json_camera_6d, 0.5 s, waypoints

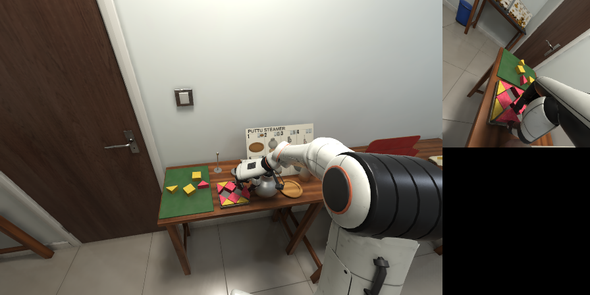R 120 205 811, 3 70 72, -98 -12 17, 9, tips 22 44 176, 22 85 178, 9 63 89, -14 60 80, -31 59 72. Camera 1522, 0 -81 -59
{"arm": {"position": [0.120, 0.205, 0.811], "rotation": [-0.204, 0.707, -0.677, -0.978, -0.123, 0.166], "gripper": 0.009, "thumb": [0.022, 0.044, 0.176], "index": [0.022, 0.085, 0.178], "middle": [0.009, 0.063, 0.089], "ring": [-0.014, 0.060, 0.080], "little": [-0.031, 0.059, 0.072]}}

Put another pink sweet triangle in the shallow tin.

{"arm": {"position": [0.119, 0.219, 0.822], "rotation": [-0.212, 0.711, -0.671, -0.977, -0.129, 0.172], "gripper": 0.000, "thumb": [0.022, 0.054, 0.174], "index": [0.023, 0.076, 0.176], "middle": [0.009, 0.062, 0.090], "ring": [-0.014, 0.060, 0.080], "little": [-0.030, 0.059, 0.073]}}
